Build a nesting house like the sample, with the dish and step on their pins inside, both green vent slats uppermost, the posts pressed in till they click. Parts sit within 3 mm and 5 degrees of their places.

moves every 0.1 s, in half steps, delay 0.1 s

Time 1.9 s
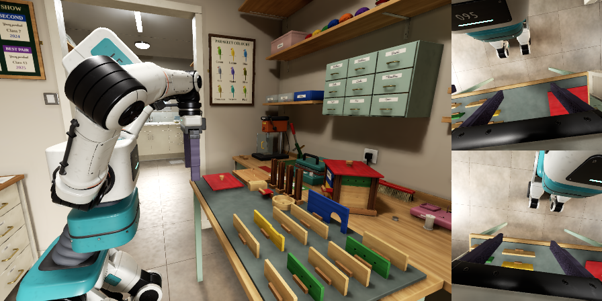C511 R473548402500600500470500595128e456493330 L457539475500600500470500595128e403487524

hold
R500496500 L500496500
R500484500e500484500 L500484500e500484500
R500470500e500468500 L500470500e500468500
R500458500e500458500 L500458500e500458500
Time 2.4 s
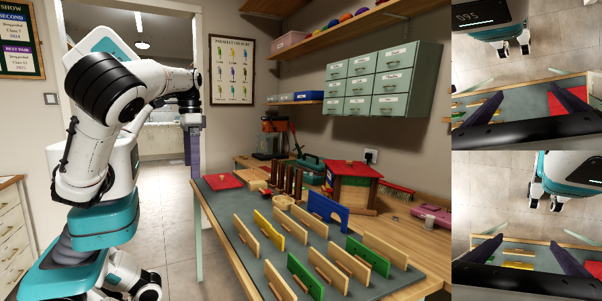C511 R473545402500600500470500595128e456492330 L457536475500600500470500595128e403485524

R500448500e499456503 L500448500e501456497
R500448500e499456503 L500448500e501456497
R500456500e500458500 L500456500e500458500
R500460500e500458500 L500460500e500458500
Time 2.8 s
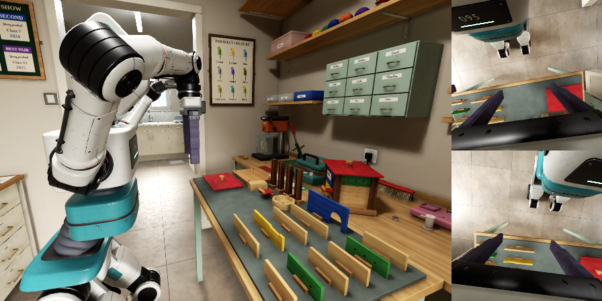C511 R473534402500600500470500595128e455483330 L457525475500600500470500595128e403476524

R500462500e500458500 L500460500e500458500
R500460500e500460500 L500460500e500460500
R500460500e500460500 L500462500e500460500
R500460500e500460500 L500460500e500460500
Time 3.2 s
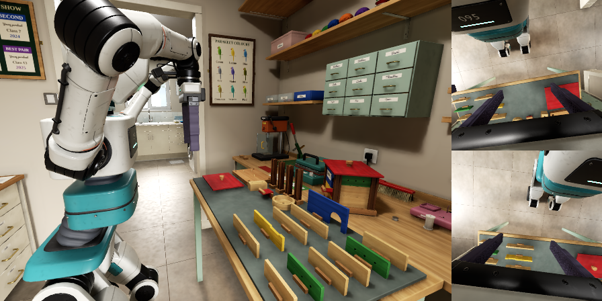C511 R473525402500600500470500595128e455474330 L457517475500600500470500595128e403467524

R500464500e502460499 L500462500e501460502
R500472500e502462496 L500472500e500462504
R500486500 L500488500
hold
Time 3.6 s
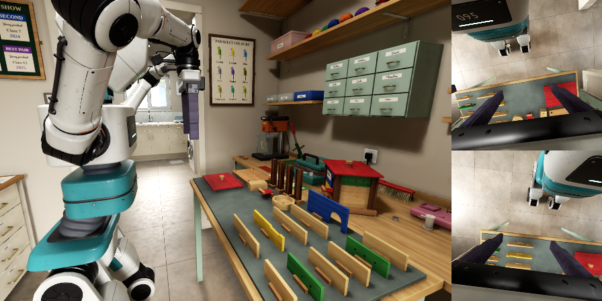C511 R473518402500600500470500595128e456465330 L457510475500600500470500596128e403458524

hold
hold
hold
hold
B500500505
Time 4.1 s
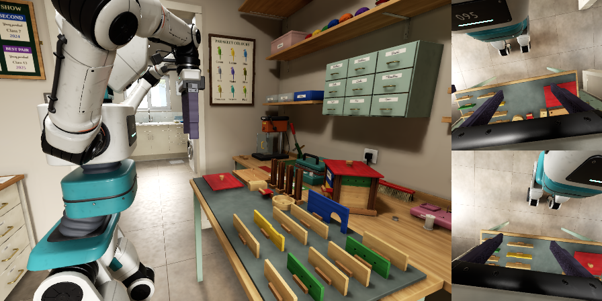C511 R473518402500600500470500595128e456464330 L457510475500600500470500595128e403458524

R500500500 B500500517
B500500531
R499500503 L499500503 B500500543
B500500554
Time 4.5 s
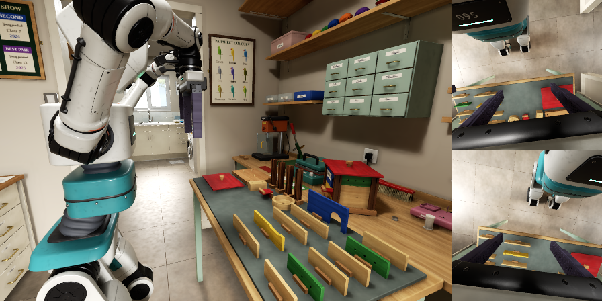C511 R474518407500600500464500593128e460464333 L454510479500600500464500593128e398458525

L498500501 B500500563
B500500570
B500500573
R501500502 B500500574
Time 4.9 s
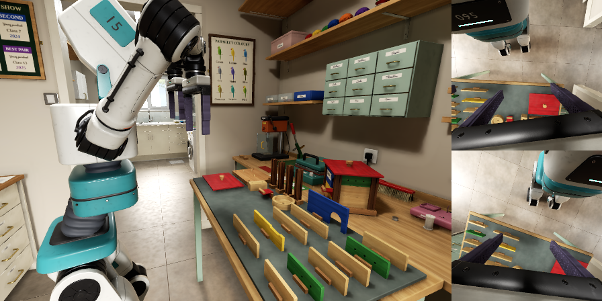C511 R475518426500600500446500584128e475464350 L441510493500600500447500585128e378458527

B500500573
B500500568
B500500561
B500500552
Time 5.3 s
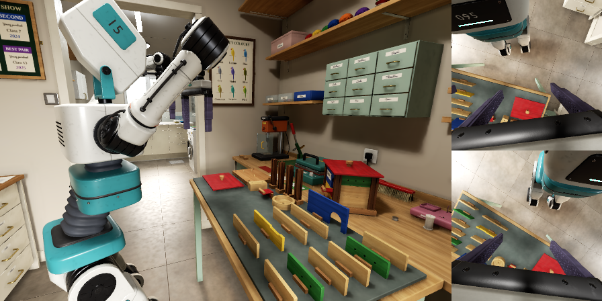C511 R471519446500600500430500571128e488464372 L424510503500600500430500571128e355458523

B500500541
R499500498 B500500528
R501500497 B500500514
L502498499 B504500504
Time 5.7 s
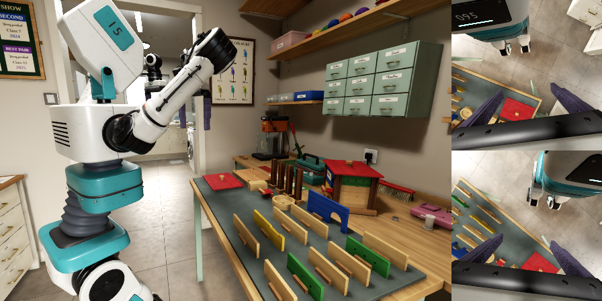C511 R468519456500600500422500563128e493464386 L414510508500600500422500563128e342458519

B514500499
B527500499
B540500501
B550500501
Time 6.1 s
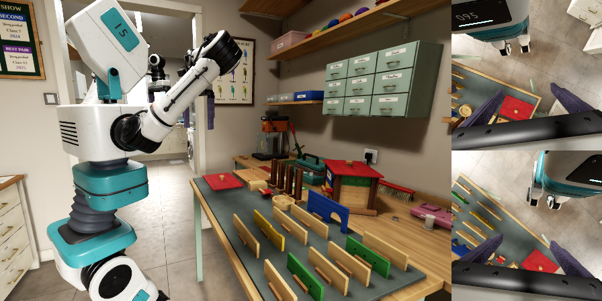C511 R473518461500600500422500563128e497464391 L419509513500600500422500563128e345458523

B557500501
B561500501
R500500500 B561500501
B558500501
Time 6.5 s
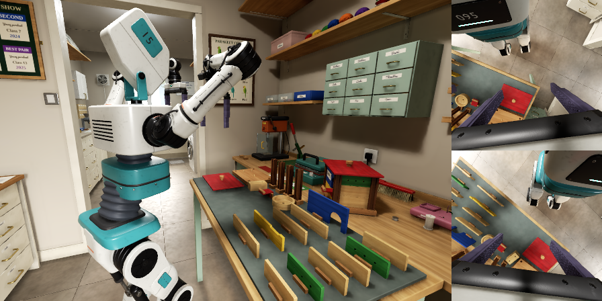C511 R489518482500600500422500563128e512464410 L435510534500600500422500563128e360458542

B552500501
L499500498 B543500500
B531500500
B517500500
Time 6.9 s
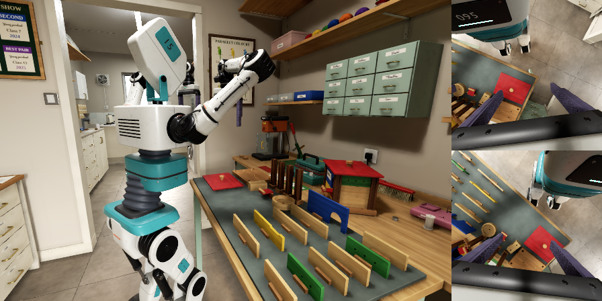C511 R502519499500600500422500562128e527464428 L448510551500600500422500562128e374458560

B506500498
B503500489
B506500474
B511500459
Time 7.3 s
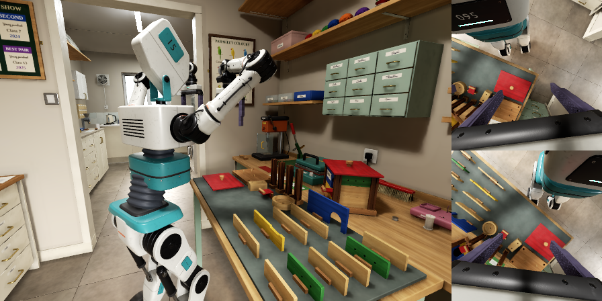C511 R504518499500600500423500564128e530464431 L452509552500600500423500564128e379458564

R504502500 L505502501 B516499447
B519499438
B521499432
B521499429
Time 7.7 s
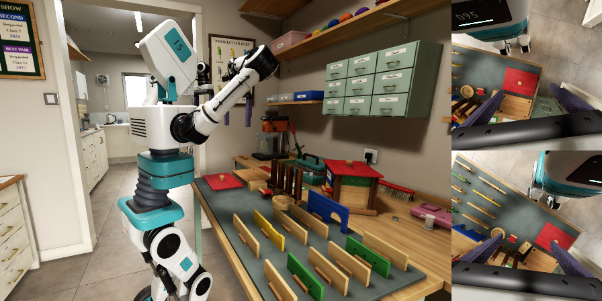C511 R514518489500600500435500576128e527465418 L471510550500600500435500576128e398458573

B520499430
B518499435
L499498498 B516499443
B513499454
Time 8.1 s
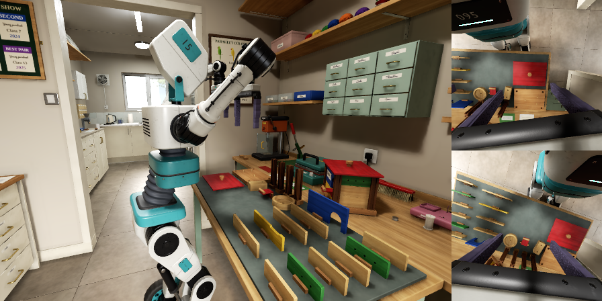C511 R523519475500600500452500588128e521465402 L494510544500600500452500588128e428458581

B510499468
B505500483
L498500501
R499498503 L497500502
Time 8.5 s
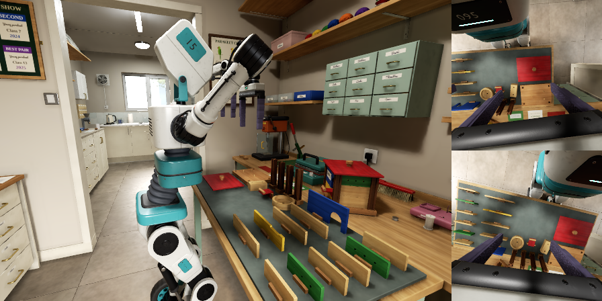C511 R526519468500600500460500591128e517465395 L503510539500600500460500592128e443458583

hold
hold
hold
hold
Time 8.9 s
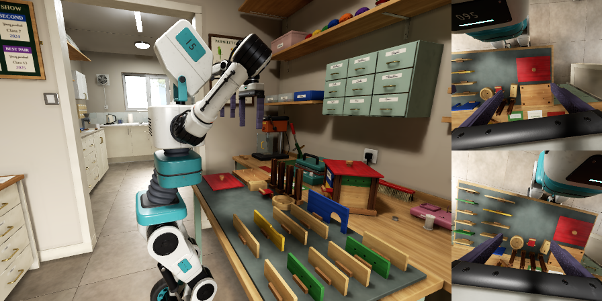C511 R526518469500600500459500591128e517464396 L502510540500600500460500591128e442458583

hold
R513506518500514500460 L498500517495512499500
R530514538500532500460 L495502538487528498500
R547532568500552500460 L490512569479548496500
R562550589500568500460e520482588 L486522590474564492500
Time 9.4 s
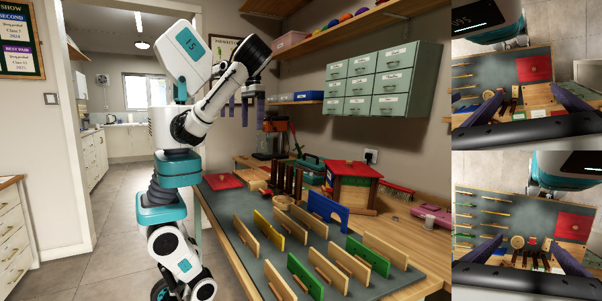C511 R529520473500600500470500595126e518463399 L501510543501600496469504595128e441461588

R571560597500578500460e520486604 L485530600471572487500
R572562599501580497460e522498608 L485532600469574483500
R572564599501578497460e524512611 L485534600471572478500
R574566598502578499462 L484532602472572472500
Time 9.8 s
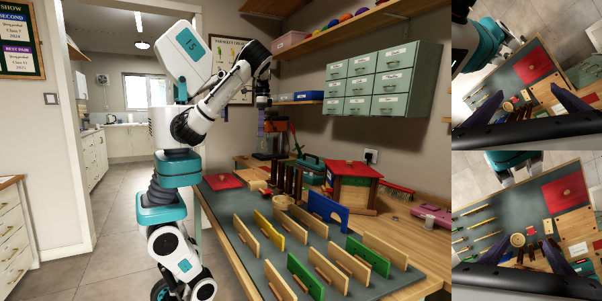C511 R543532493499600499525501597084e523461421 L498515564502596473521526594128e431480605

R569574594503576498500e532548602 L484532602472570468500e463564529
R565582590502572496500e532564597 L484532602472568465500e474552520
R561590584501566497500e530578594 L486532601472566461500e490544511
R556590576502560499500e521582587 L485534597473560458500e503536510
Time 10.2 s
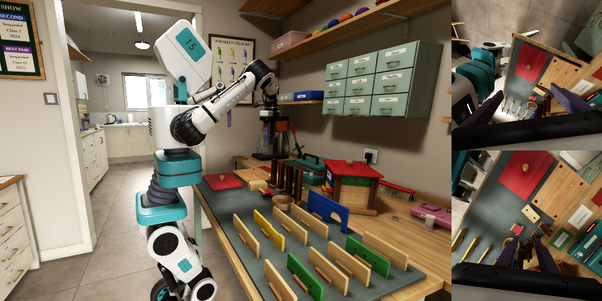C511 R558548513499600499573501568046e529471445 L494522586504587450571533563128e424495612

R539566554503544498500e511562558 L488530574481546465500e507520508
R523536531502524496500e506538529 L492522549489530474500e509500499
R515520517502514496500e506528518 L495518535492524479500e511482496
R514518515502514499500 L496520537492522482500e517468490
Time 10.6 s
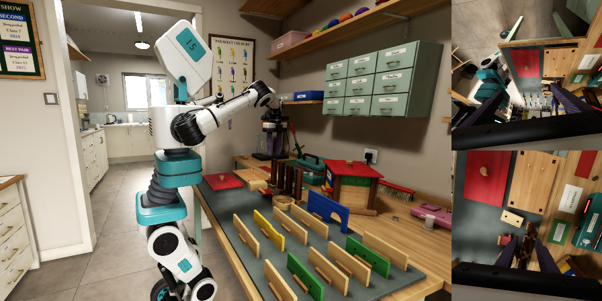C511 R566562525499600499591501541046e532485459 L491529603505576435594519529128e425500613

R512520516500512500500 L497524539492520482500e526464489
R508512509500506500500 L495530538491520480500e534468487
L494536536492518479500e540474486
L495526524496512486500e529484490
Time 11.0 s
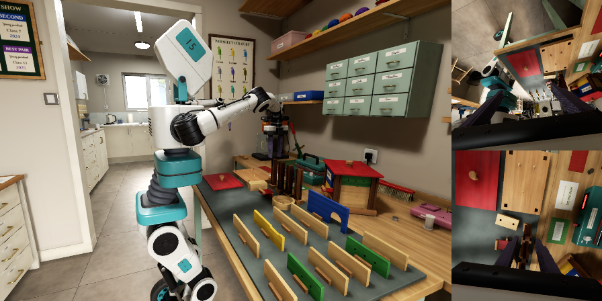C511 R569566528499600499594501533046e532490463 L490534611504570429599506512128e430493611

Le511492496
hold
hold
hold
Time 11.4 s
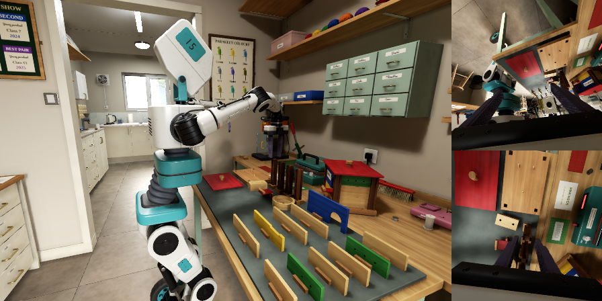C511 R569565528500600500594500533046e532490463 L490538614505568427600500507128e434491609

hold
R501542502
R501582502
R498600501500502500500
R501596502e515554498
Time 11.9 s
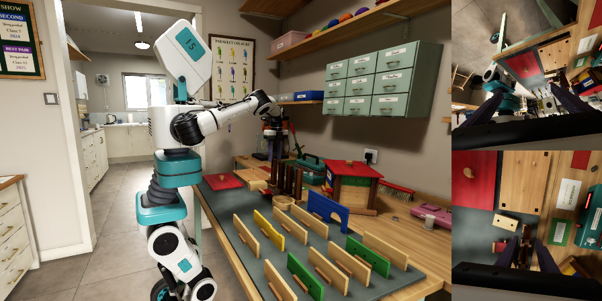C511 R569574528500600500594501534046e534494463 L490538614505568427600500507128e434491609

R501596502
R501590502
R500560500
R500528500
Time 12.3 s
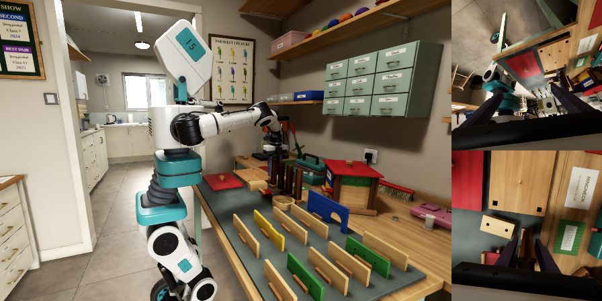C511 R569595528500600500595500533046e536506464 L490538614505568427600500507128e434491609

L500500500
R500502500
hold
hold
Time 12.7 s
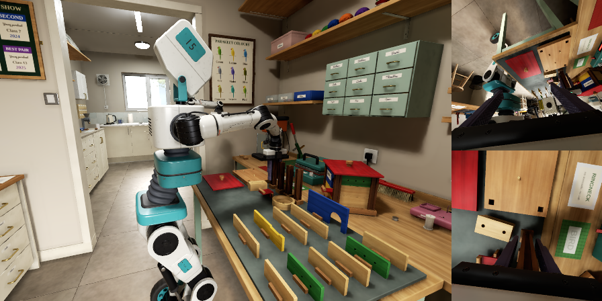C511 R569599528500600500595500533046e536508465 L490538614505568427600500507128e434491609

R500500500500500500460
R500500500500500500460
R498500501500500500460
R498500501500500500467
hold
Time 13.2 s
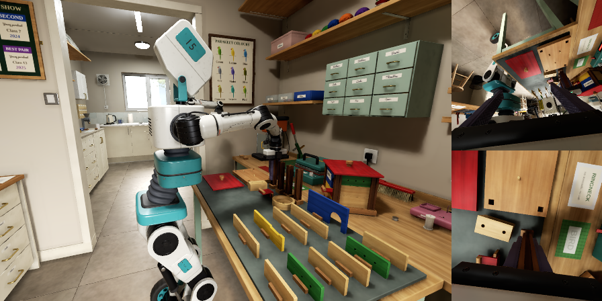C511 R569599528500600500595500533026e536508465 L490538614505568427600500507128e434491609

hold
R500496500
R500482500
R500462500
R496436500
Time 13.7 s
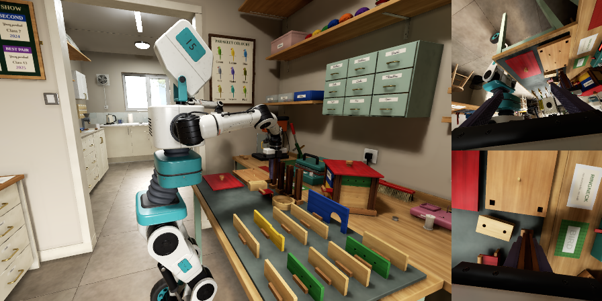C511 R569596528500600500595500533026e536507465 L490538614505568427600500507128e434491609

R484420505
R457436514
R429464526
R406484534
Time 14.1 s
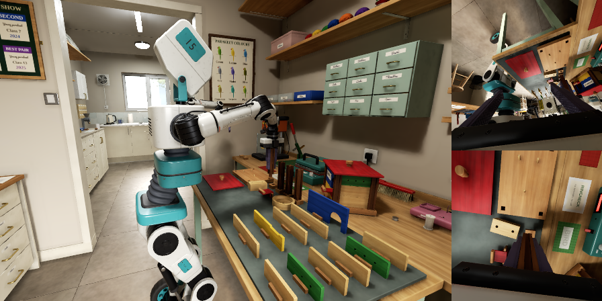C511 R562582531500600500595500533026e535498463 L490538614505568427600500507128e434491609

R394498537
R398518535
R413534530e479496531
R442540520501498502500
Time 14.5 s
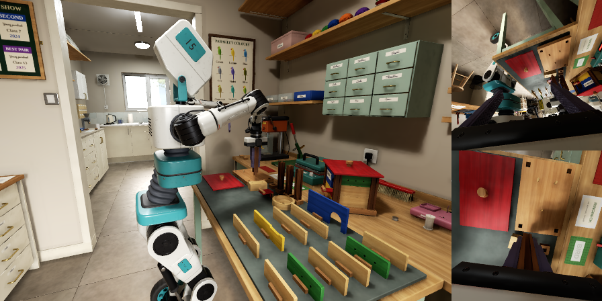C511 R541584538500600500595500533026e531492467 L490538614505568427600500507128e434491609

R471536510
R490522503
hold
hold
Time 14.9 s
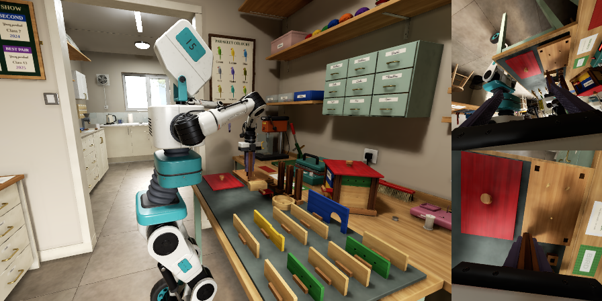C511 R535590540500600500594500533026e529494471 L490538614505568427600500507128e434491609

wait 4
R500502500
hold
R501506497
R501508497
R500512500
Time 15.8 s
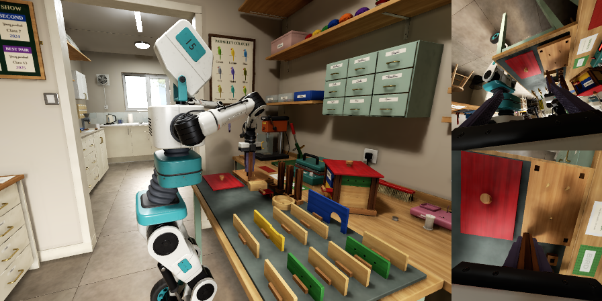C511 R535590540500600500594500533026e529494470 L490538614505568427600500507128e434491609

R498512501
R498512501
R500510500
R500510500
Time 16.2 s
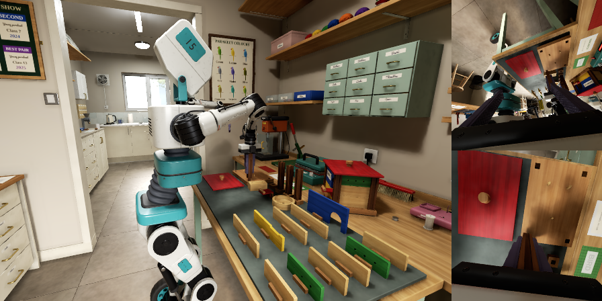C511 R535593540500600500594500533026e530496471 L490538614505568427600500507128e434491609

R500512500
R500512500
R500510500
R500510500
